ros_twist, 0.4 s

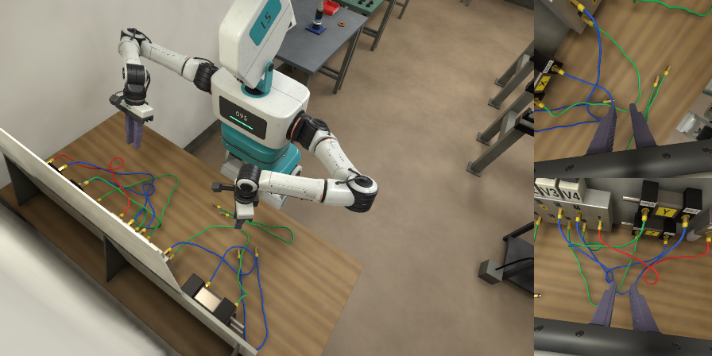R 401 -300 240, 35 0 -94, 0 -100 0, 26. L 402 178 178, 7 -8 -99, -75 -66 0, 26. Base. Camera 767 444 1095, -51 -26 -82, -56 83 9

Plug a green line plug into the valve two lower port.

right_twist: {linear: {x: 0.000, y: 0.000, z: 0.000}, angular: {x: 0.00, y: 0.00, z: 0.00}}
right_gripper: {position: 0.026}
left_twist: {linear: {x: 0.022, y: 0.085, z: -0.077}, angular: {x: -0.17, y: -0.05, z: -1.28}}
left_gripper: {position: 0.026}
cmd_vel: {linear: {x: 0.000, y: 0.000}, angular: {z: 0.000}}
